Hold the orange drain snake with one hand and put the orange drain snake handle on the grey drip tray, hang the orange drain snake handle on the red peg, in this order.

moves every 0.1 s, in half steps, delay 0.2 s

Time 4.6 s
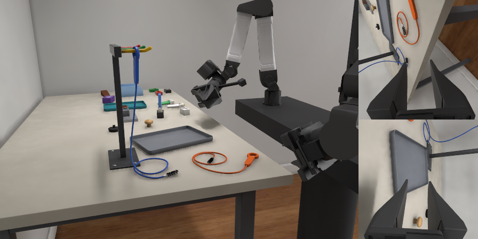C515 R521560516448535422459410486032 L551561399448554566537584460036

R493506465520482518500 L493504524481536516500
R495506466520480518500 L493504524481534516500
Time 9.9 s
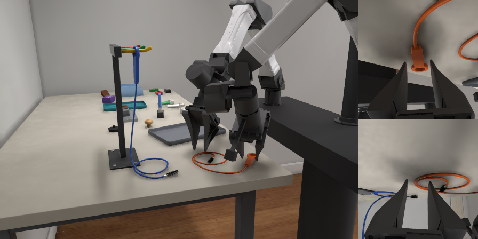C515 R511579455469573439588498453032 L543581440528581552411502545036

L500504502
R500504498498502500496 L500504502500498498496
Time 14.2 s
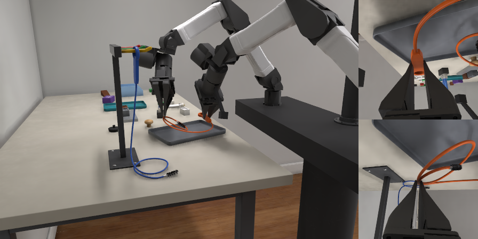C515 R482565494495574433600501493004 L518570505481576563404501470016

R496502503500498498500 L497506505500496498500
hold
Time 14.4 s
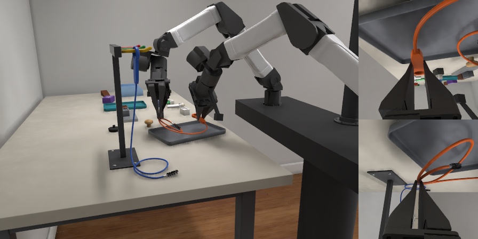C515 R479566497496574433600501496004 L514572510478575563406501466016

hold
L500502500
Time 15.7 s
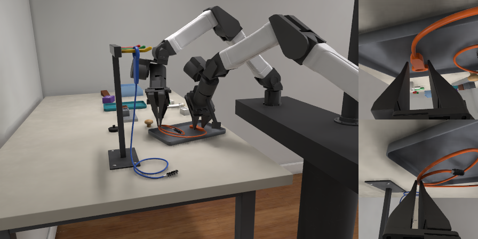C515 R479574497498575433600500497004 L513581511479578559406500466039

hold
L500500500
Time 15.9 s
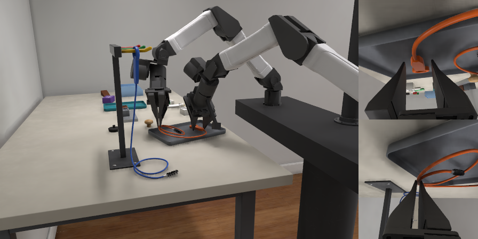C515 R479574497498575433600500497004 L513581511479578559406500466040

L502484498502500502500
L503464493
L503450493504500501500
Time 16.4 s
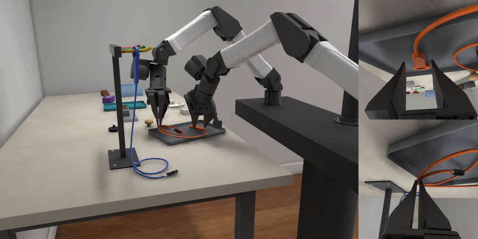C515 R479574497498575433600500497004 L513577510478577559406500466040

L503482495
hold
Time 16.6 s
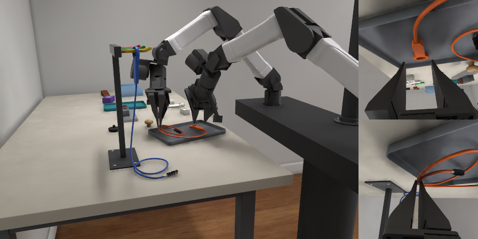C515 R479574497498575433600500497004 L513573509478576561406500466040

hold
L501514504497496496500
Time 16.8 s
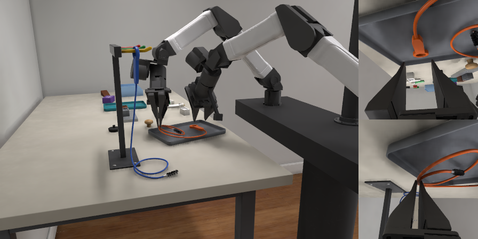C515 R479574497498575433600500497004 L513572509478576561406500466040

L497530507493494495500
L493538505491492496500
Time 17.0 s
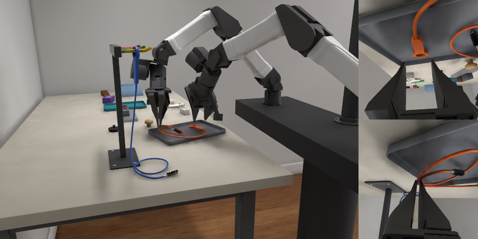C515 R479574497498575433600500497004 L513572509478576561406500466040

L497536505491494498500
L499530506
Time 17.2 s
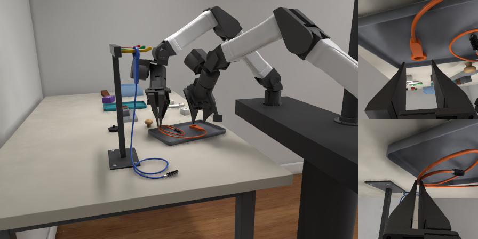C515 R479574497498575433600500497004 L513575510478578559407501464040

L499526504498498498500
L498518502
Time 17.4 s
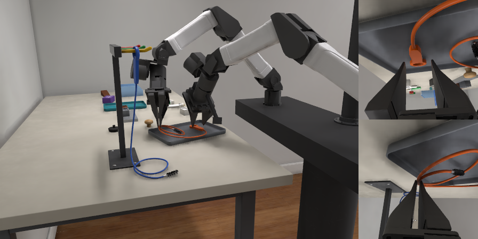C515 R479574497498575433600500497004 L512578511477579557407500462040

hold
hold
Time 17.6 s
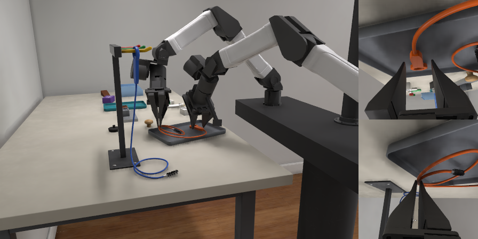C515 R479574497498575433600500497004 L512579511477579557407500462040

L500502500500498500496
hold
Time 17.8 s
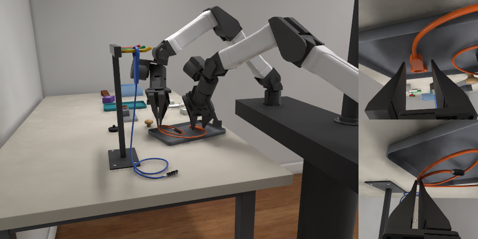C515 R479574497498575433600500497004 L512580511478579556407501462040

L498502500500498500496
L498500502
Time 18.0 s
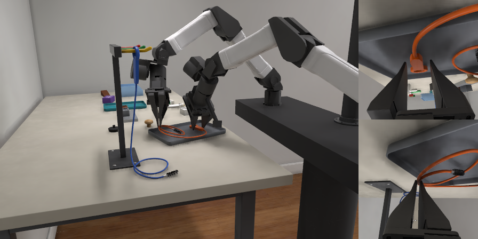C515 R479574497498575433600500497004 L512581511477579556407501462036

L498500502500500500496
hold
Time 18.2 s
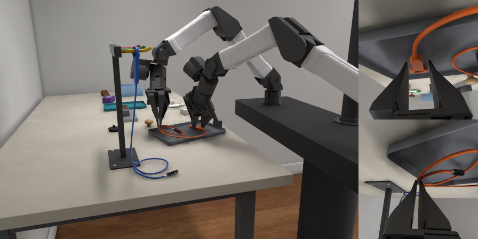C515 R479574497498575433600500497004 L512581511477579556408501462032

L500502500500500500496
hold
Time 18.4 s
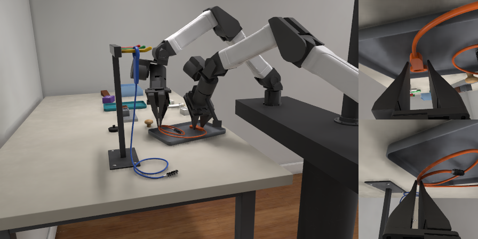C515 R479574497498575433600500497004 L512580511477579557408501462028

L502502498500498500496
hold
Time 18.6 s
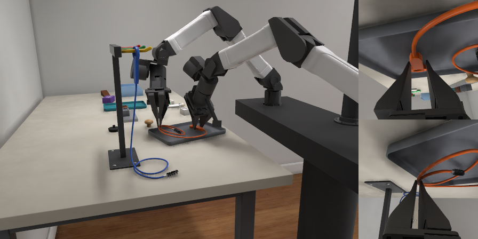C515 R479574497498575433600500497004 L512580511477579557408501462024

L500498500500500500496
L498498500500500500500
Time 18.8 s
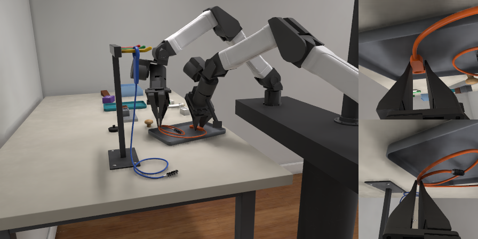C515 R479574497498575433600500497004 L512581511477579556408501462020

L498498500500500500496
hold
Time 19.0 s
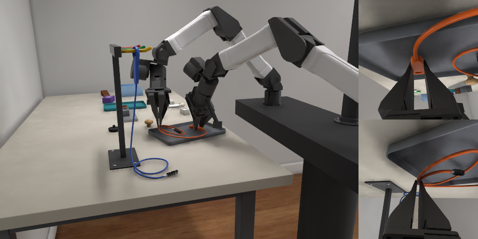C515 R479574497498575433600500497004 L512581511477579556408501462016

L500500500500500500496
hold
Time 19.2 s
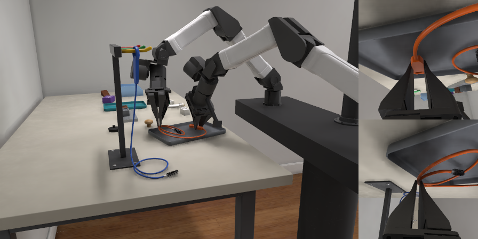C515 R479574497498575433600500497004 L512580511477579557408501462016

L502500500500500500505
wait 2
L498498500500500500500
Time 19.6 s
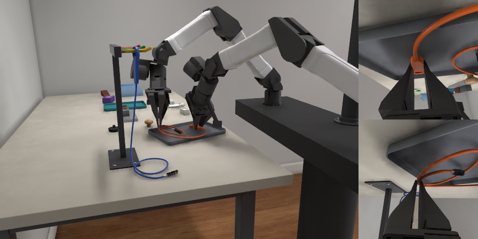C515 R479574497498575433600500497004 L512580511477579557408501462016

hold
L500496502
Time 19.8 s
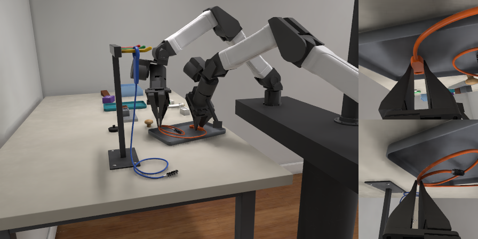C515 R479574497498575433600500497004 L512581511477579556408501462016

hold
hold
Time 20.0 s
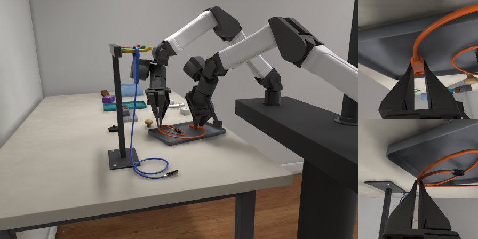C515 R479574497498575433600500497004 L512580511477579557408501462016

R494494499498502498500 L498476492503496504500
R487486496496508499500 L497450486505492507500
R480478494495514495500 L493430485511486512500
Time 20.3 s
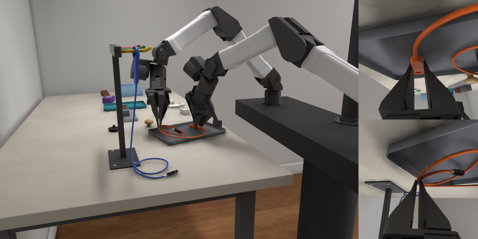C515 R479574497498575433600500497004 L512580511477579557408501462016

R478474492493518493500 L489428486514482518500
R473470489491522494500 L487428484516476521500
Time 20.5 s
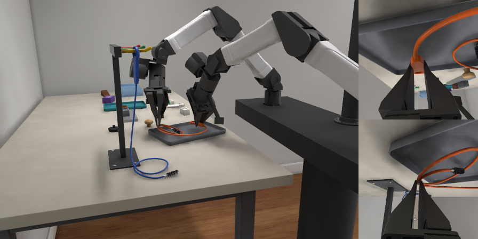C515 R478572497496574433600499494004 L512575509474578557409499459016

R471472487490524492500 L482428483519474525500
R467472486490526490500 L480428482519472525500
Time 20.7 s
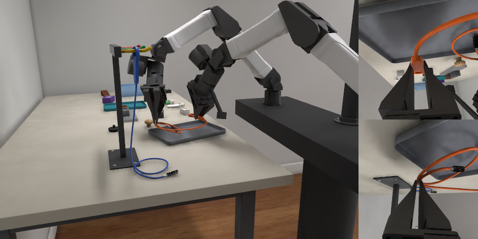C515 R475570496494572431599498488005 L511569508466573559411496454016

R465472487488526490500 L478430484519472525500
R465474487488528490506 L476432482522470526500
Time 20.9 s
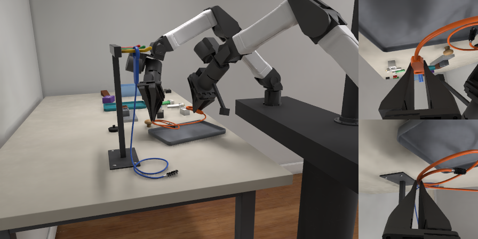C515 R473567495490571430598494481005 L510562507455566560416492446016

R464476485488528492500 L476432482522472526500
R462476485490528492500 L478434480521472524500
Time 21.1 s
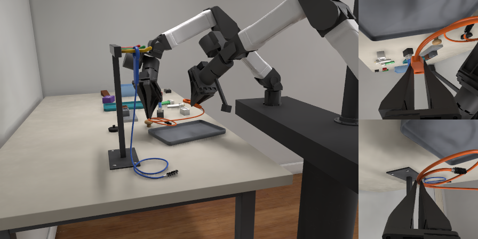C515 R470565494487569429596490473005 L507556505445559559422489438016

R461478487490528492500 L478434480521472524500
R459480490490530492500 L476436480522472526500
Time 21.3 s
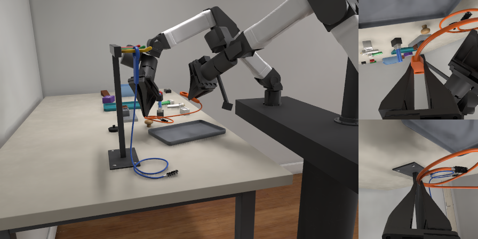C515 R467563493483567428593486465005 L505550503435550557429486431016

R459482488491530494500 L474438481522472526500
R457484490491530494500 L473440479524472526500
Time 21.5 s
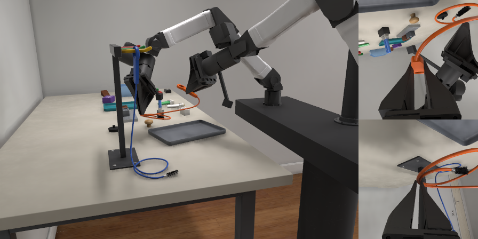C515 R464561491479565427589482458005 L503545501426541554437485424016

R455486491491530494500 L471442479523472524500
R455486491491530496500 L471444479523472524500
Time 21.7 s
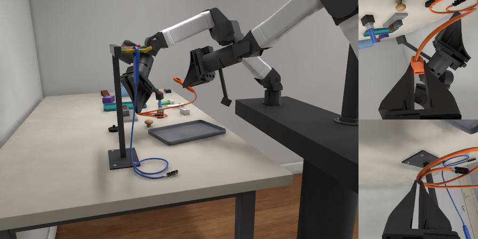C515 R461559490475564427584477451005 L500539499418531549445485418016

R455484491491530496500 L471444479524474526500
R456482493493530495500 L471444479524474526500
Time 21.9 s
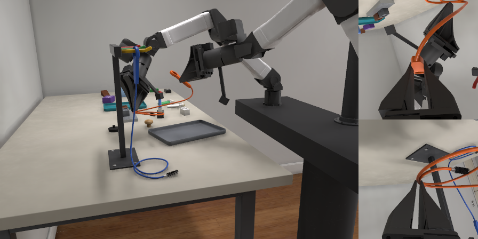C515 R459558489471562427579472445005 L497535497412521543454486412016

R454484493493530495500 L467446480524474526500
R452488493493532495500 L465452478522472526500
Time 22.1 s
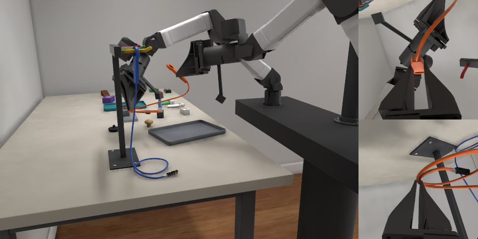C515 R456557488467561428575470441005 L495531495408514538461488409016

R452490493491532496500 L465454478522474526500
R452490493491532496500 L465452476522474526500
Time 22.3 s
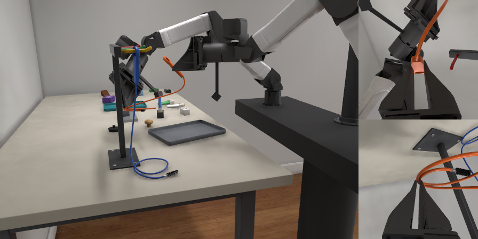C515 R453555487462560429567465434005 L491525492404501528472493404016

R452492493491532496500 L465452476522474528500
R452494495493532495500 L462454475522472528500
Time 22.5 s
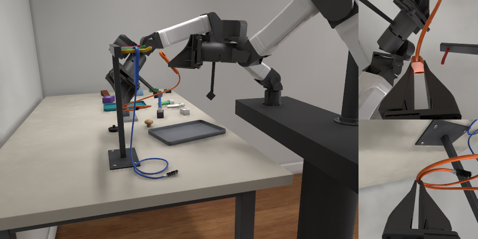C515 R450554486458559431560460430005 L488521490402492520481497402016

R456494496493530495500 L463456477520474527500
R465496499496522499500 L474468483516482519500
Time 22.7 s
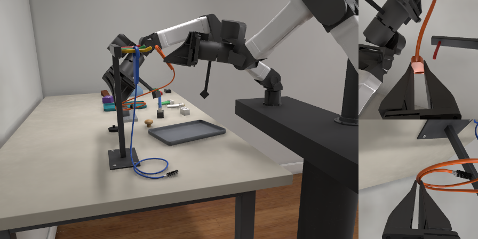C515 R447554485454558433552457427005 L484517488402483510489502401016

R478498502498514502500
hold
